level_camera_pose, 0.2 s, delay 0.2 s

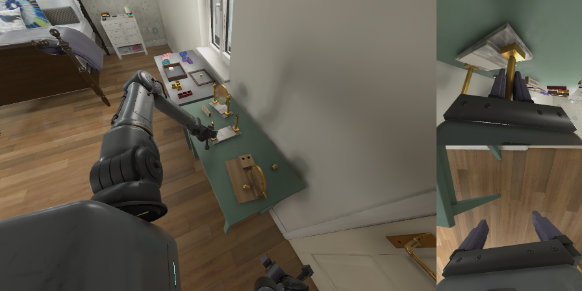R 217 760 -64, 2 98 19, 62 13 -77, 94. L -33 752 660, 23 70 67, -94 0 33, 19. Base. Head 74 54. Camera 823, 0 81 59, 100 0 0
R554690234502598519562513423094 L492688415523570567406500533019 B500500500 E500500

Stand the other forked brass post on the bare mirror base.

L492690415524570567406500533044
